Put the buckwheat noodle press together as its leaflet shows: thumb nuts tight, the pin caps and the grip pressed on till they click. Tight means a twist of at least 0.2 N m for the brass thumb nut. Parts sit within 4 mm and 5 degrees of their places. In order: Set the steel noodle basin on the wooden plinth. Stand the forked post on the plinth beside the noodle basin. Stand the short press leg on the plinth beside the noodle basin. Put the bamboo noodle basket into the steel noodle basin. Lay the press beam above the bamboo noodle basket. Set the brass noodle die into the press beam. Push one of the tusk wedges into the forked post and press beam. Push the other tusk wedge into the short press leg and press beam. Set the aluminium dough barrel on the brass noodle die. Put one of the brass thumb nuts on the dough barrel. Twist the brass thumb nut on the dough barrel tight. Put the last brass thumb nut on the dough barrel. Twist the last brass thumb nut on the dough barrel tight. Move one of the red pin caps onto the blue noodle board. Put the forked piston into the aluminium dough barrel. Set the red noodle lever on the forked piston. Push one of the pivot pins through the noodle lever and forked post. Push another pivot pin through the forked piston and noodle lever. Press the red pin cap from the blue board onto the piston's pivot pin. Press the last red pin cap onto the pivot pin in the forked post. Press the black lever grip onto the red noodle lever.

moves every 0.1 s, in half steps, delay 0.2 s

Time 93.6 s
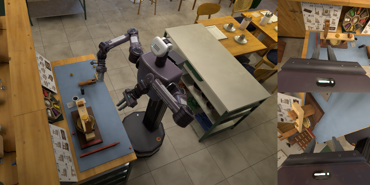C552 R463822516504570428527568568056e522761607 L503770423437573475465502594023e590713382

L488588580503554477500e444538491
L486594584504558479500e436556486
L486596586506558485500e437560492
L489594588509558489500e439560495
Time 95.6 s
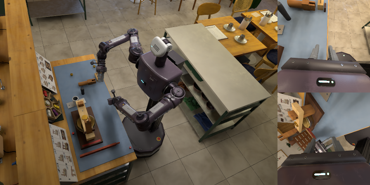C552 R463822516505570428527568568056e523761607 L488853498472571565592500540031e544766397

B500499500
B498493500
B495484500
B493474500
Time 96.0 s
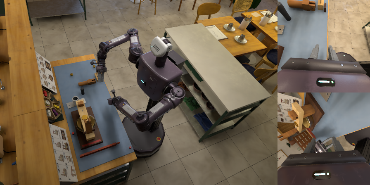C552 R463822516504570429527568568056e522761608 L488853498472571565592500540031e544766398

B491465500
B488457500
B487452500
B486449500
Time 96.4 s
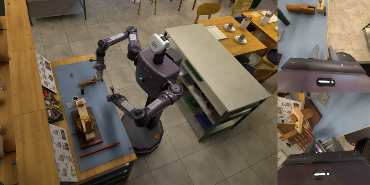C552 R457822528504570429527568568056e516761622 L483853510472571565592500540031e537767412

B486449500
B486450500
B487453500
B489458500
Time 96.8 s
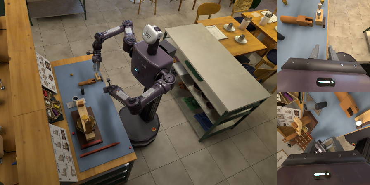C552 R447822550505570428528568568056e506761643 L473853532472571565592500540031e528766434

B491465500
B493473500
B495483500
B498493500
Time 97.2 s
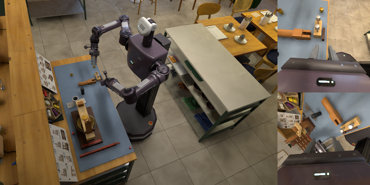C552 R440822567505570428528568568056e499761658 L465853548472571564592500540031e521766449

hold
hold
hold
hold
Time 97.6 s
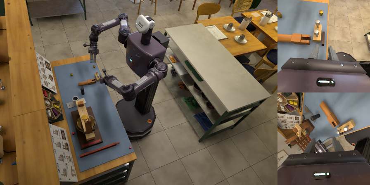C552 R439822569504570429527568568056e499761660 L464853550472571565592500540031e521766450

hold
hold
hold
hold
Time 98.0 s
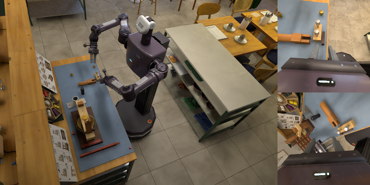C552 R439822570505570428527568568056e499761660 L464853551472571565592500540031e520766451

L497520508
L490542519
L487552528
L487552528
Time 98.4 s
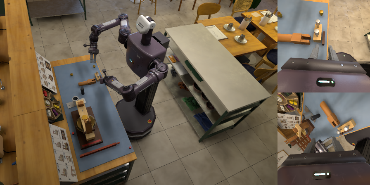C552 R439822569504570429527568568056e499761660 L463856552472571565592500540031e519770453

L493544523
R504498500 L496530517
L499514508
hold
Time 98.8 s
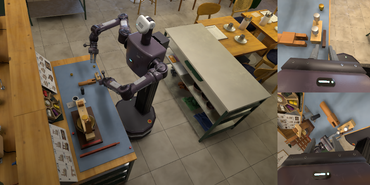C552 R439822570505570428527568568056e499761660 L460867558472571565592500540031e516777461

hold
L502498500500500502468
hold
hold
hold
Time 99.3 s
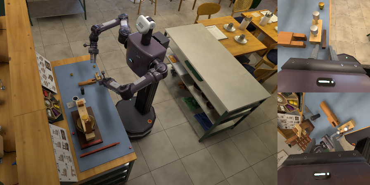C552 R439822569505570428527568568056e499761660 L460868558471571565592501540031e516778461

hold
hold
hold
hold
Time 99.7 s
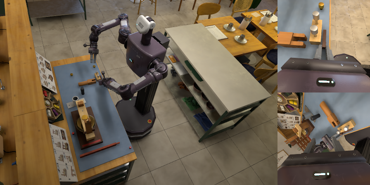C552 R439822570505570428527568568056e499761660 L460868559471571565592501540011e516778461

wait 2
L504476500
L506454499500498500500
L514442496500494500500
L525440491500486500500
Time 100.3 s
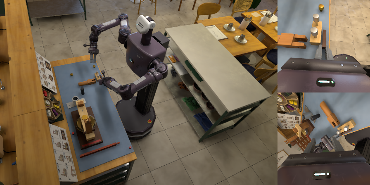C552 R439822569505570428527568568056e499761660 L460863558471571565591501541011e516775459

L548440478500472500500
L568444461500460500500
L571448439500452500500
L561454420500446500500
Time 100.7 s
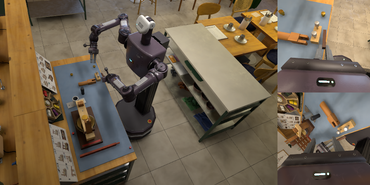C552 R439822570505570428527568568056e499761660 L470850553459571557581500558011e524770448

L541460404500442500500e568488443
L521464395500440500500e565486452
L506468388500438500500e562490460
L494470386500438500500
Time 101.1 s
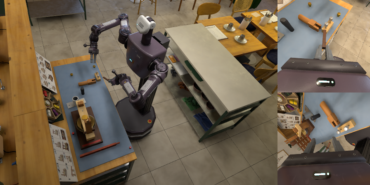C552 R439822569505570428527568568056e499761660 L479841533439571535549500587011e539767435

L484472385500440500500
L478476384498440500500
L469478383498440500500
L461478382500442500500
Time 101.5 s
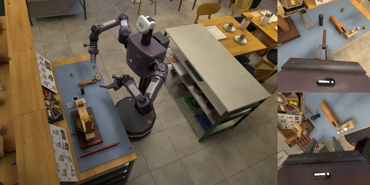C552 R439822569505570428527568568056e499761660 L476834508429571504506500600011e550768430

L458482386500446500500
L455484395498454498500e472518516
L453488413498468498500e477498509
L453492433500480500500
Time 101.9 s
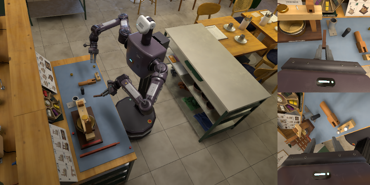C552 R439822569505570428527568568056e499761660 L467830484433571477467500594011e549774432

L462494454500490500500
L473496473
L486496488
L498498498
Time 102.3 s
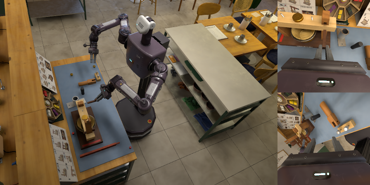C552 R439822569505570428527568568056e499761660 L458828473436571470458500591011e548772432

hold
hold
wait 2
L495498495500502502507
L491496491
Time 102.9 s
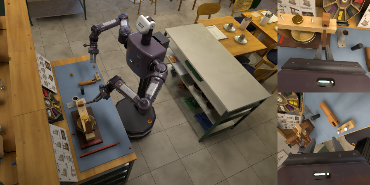C552 R439822570505570428527568568056e499761660 L457828473436571471458500591011e548772432

L489496491500502502500
L487496494
L483498492
L476498489500500502507
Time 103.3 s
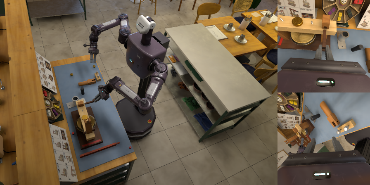C552 R439822569505570428527568568056e499761660 L455828471435570471460500591011e549771431

L470498486
L464498484500500500500
L462498483
L464498482
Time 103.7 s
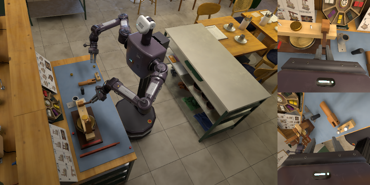C552 R439822569505570428527568568056e499761660 L448828468434570471460499591011e546770432

L470496486
L476496487
L487498494
L498498498
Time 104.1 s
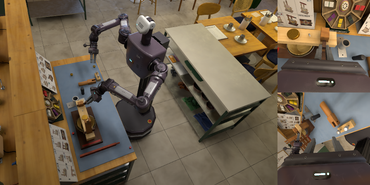C552 R439822569505570428527568568056e499761660 L440828465435570471460500591011e543770433

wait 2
L504498500500500500512
hold
L502498500
hold
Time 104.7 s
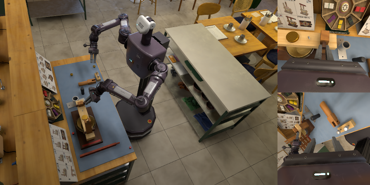C552 R439822570505570428527568568056e499761660 L439828464435570471460500591011e543770433

hold
hold
R493502495502496502500 L512488502
R478510487507492507500 L527468509
R459520475514484512516 L538452513502498500500
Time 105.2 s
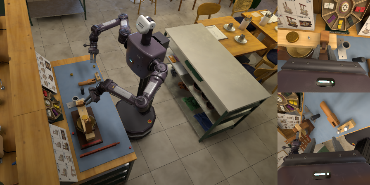C552 R439822569505570429527568568056e497761660 L439828464435570471460500591023e543769433

R439530463522476517500 L544446517502496498500
R422536457529472525500 L558450511507492493500e495462495
R414538454532470530500 L579460500516484486500e502432488
R414538454535470536500 L603476483524476483500e528416480
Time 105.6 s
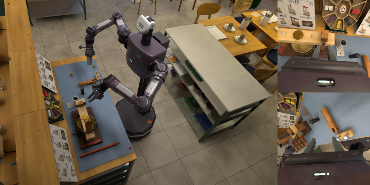C552 R427828563507579439509560579058e473757654 L448818468436571472458498591023e544765432

R418536458537470538500e393484418 L621494471528470480500e563416472
R423528461535472538500e407472415 L632506461534468482500e595428472
R427526465533474540500 L630512460536466485500e622458473
R434526472531476538500 L628520460541466489500e643500482
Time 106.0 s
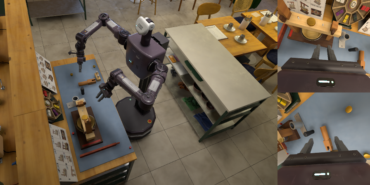C552 R407837553496593462476536590072e450753637 L470814463450583476441488580023e558747426

R445520477526480531500 L624516460542466495500
R460512483519486524500 L620514463542466499500
R475506491512492519500 L615514466541468503500
R485502496508496513500 L611512468539470507500
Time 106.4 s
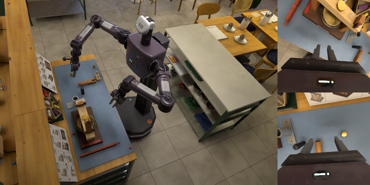C552 R393842546477595480455508589072e440752623 L497817454459591491422471556023e594750426

R496500499503498506500 L607510469538472511500
R500500502 L601508467536472516500
L600508463537470520500e621506628
L600508463537470522500e591506630
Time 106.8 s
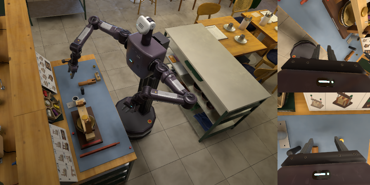C552 R391843545470594484452500588072e439752621 L521820447453588508416453526023e631753447

L589506467531474522500e560502609
L573504473523480521500e537500584
L552504481516486516500
L533502488511492511500
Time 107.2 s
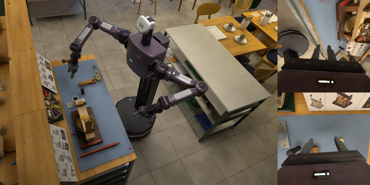C552 R391843545470594484452500588072e439752621 L542822440437575517423436495023e647754473

L516500496
hold
L502500502500498500500
hold
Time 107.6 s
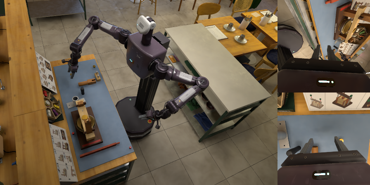C552 R390843545470594484452500588072e439752621 L547822437431569519428432487023e648754476

hold
L500498500
hold
R502500500
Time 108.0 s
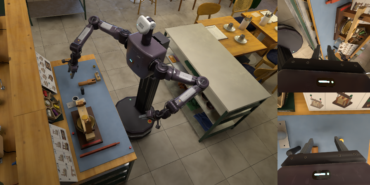C552 R391843545470594484452500588072e439752621 L548822437430569518428432486023e648754477

hold
hold
hold
B501503500
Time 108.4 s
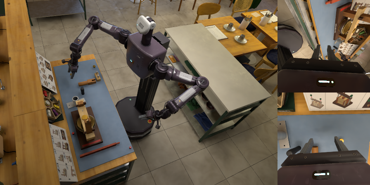C552 R391843545470594484452500588072e439752621 L547822437430569518428432486023e648754477

B503512500
B506524500
B510535500
B513545500
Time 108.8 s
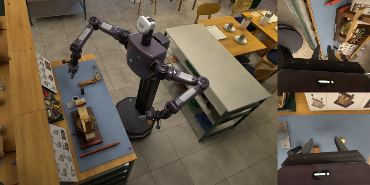C552 R392844542471594483452501588072e441752616 L549821433431570518428432486023e651754472

B514552500
B515556500
B516557500
B515556500
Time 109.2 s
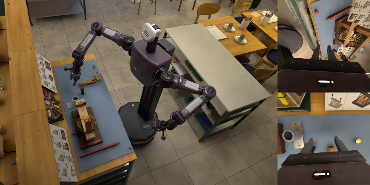C552 R402843519470594484452500588072e450752595 L559822411430569518428432486023e660754451

B514551500
B512544500
B510535500
B507525500
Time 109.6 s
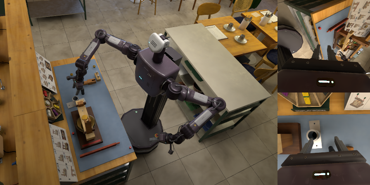C552 R412843497470594484452500588072e460752573 L569822389430569518428432486023e670754429

B503512500
hold
hold
hold
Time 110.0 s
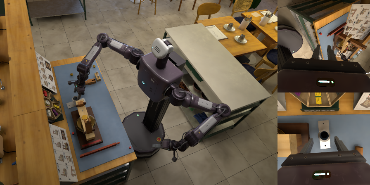C552 R415843491470594484452500588072e463752567 L572822383430569518428432486023e673754423

hold
L503502496
hold
hold
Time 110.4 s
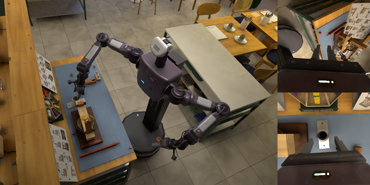C552 R415843491470594484452500588072e463752567 L571822383430569518428432486023e672754423

hold
hold
R500504500
R496524497
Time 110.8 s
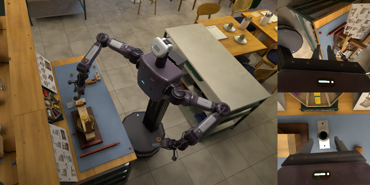C552 R415843491470594484452500588072e463752567 L571822383430569518428432486023e672754423

R491548493
R487564490
R487568492
R489556495
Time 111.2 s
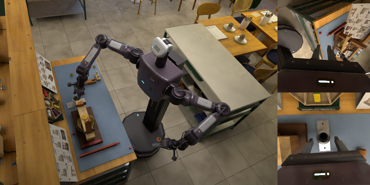C552 R413853490471594484452500588072e461755562 L572822383430569518428432486023e672754423

R494540497
R498520498
hold
hold
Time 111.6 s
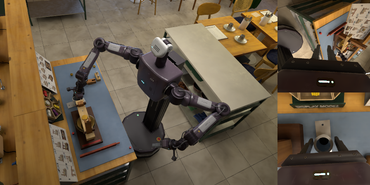C552 R411863489471594484452500588072e459758558 L571822383430569518428432486023e672754423

R502498502500500502460
R500498502500500500460
R500498502500500500460
hold
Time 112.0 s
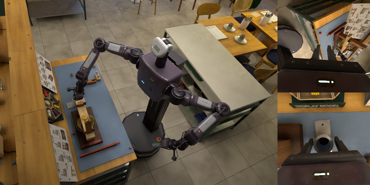C552 R411863489470594484452500588072e459758558 L572822383430569518428432486023e672754423

hold
R502500502498500500460
R500500502500500500490
R500500502500500500490
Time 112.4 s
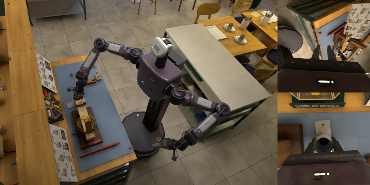C552 R411862489470594484452500588052e459758558 L572822383430569518428432486023e672754423

R500500502500500500490
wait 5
R500476502
R500452502
R500434498498496500500
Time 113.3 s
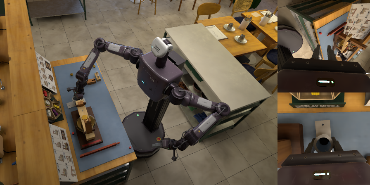C552 R411862489470594484452500588052e459758559 L571822383430569518428432486023e672754423

R504424498500488500500
R505406495500478500500e508470519
R507392491500468500500e511464521
R510384487500462500500
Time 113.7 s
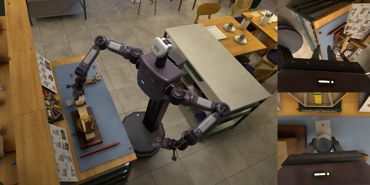C552 R411848488472594482446500584052e461752564 L571822383430569518428432486023e672754423

R512382480500456500500
R517384474500452500500
R522386465498450500500
R530392450498448500500
